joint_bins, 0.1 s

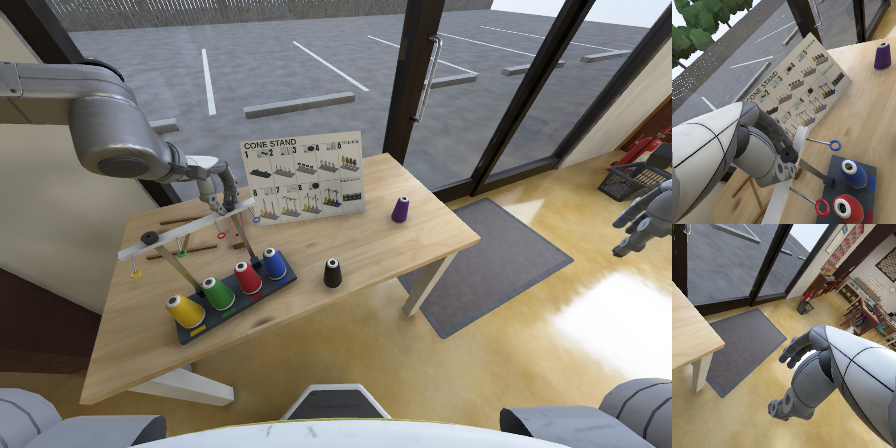R joints 106 127 -92 133 -105 87 -104, 364 -498 342, 0 0 -100, 64 -77 0, 60, tips 12 12 134, 26 89 136, 7 89 135, -11 43 71. L joints 110 86 -105 127 -106 52 -117, 513 243 289, 0 -1 -100, -99 14 0, 22, tips 15 -30 134, 26 -70 135, 7 -67 135, -11 -46 60. Torso joints 741. Base. Camera 132 -1 638, 67 -1 -74, -2 -100 0

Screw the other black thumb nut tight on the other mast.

128 128 128 128 128 128 128 149 128 128 128 128 128 128 128 128 128 128 128 128 129 115 131 128 127 156 171 67 128 130 128 128 126 128 128 126 128 128 128 128 128 128 128 128
